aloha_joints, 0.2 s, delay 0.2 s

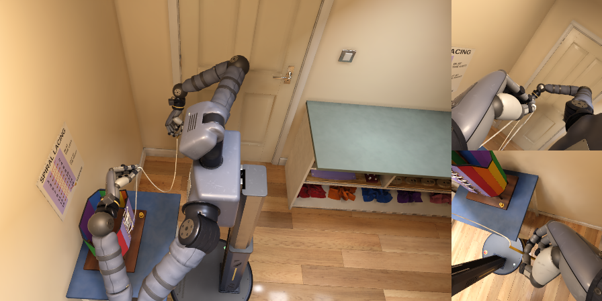R joints 58 116 -90 121 123 -53 1, 219 -400 342, -49 55 -68, 83 7 -55, 0, tips 18 37 106, 19 52 108, 7 44 67, -10 41 60, -22 40 54. L joints 43 39 -22 132 115 -55 50, 305 18 655, -65 -72 -22, -70 69 -19, 0, tips 15 -40 125, 22 -49 125, 3 -48 125, -12 -47 122, -27 -49 110. Torso joints 923. Base. Camera 46 649 1600, -4 -61 -79, -100 -3 7
[0.750, 0.676, -0.392, 2.312, 2.005, -0.969, 0.873, 0.00, 0.015, -0.040, 0.125, 0.022, -0.049, 0.125, 0.003, -0.048, 0.125, -0.012, -0.047, 0.122, -0.027, -0.049, 0.110, 1.005, 2.032, -1.579, 2.104, 2.148, -0.931, 0.009, 0.00, 0.018, 0.037, 0.106, 0.019, 0.052, 0.108, 0.007, 0.044, 0.067, -0.010, 0.041, 0.060, -0.022, 0.040, 0.054, 0.923, 0.000, 0.000, 0.000]

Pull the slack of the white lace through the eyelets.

[0.749, 0.674, -0.393, 2.306, 2.006, -0.972, 0.866, 0.00, 0.016, -0.056, 0.120, 0.020, -0.041, 0.122, 0.004, -0.046, 0.124, -0.012, -0.047, 0.122, -0.027, -0.050, 0.109, 1.005, 2.030, -1.578, 2.104, 2.147, -0.931, 0.011, 0.00, 0.017, 0.039, 0.105, 0.019, 0.049, 0.106, 0.007, 0.044, 0.067, -0.010, 0.041, 0.060, -0.022, 0.040, 0.054, 0.923, 0.000, 0.000, 0.000]
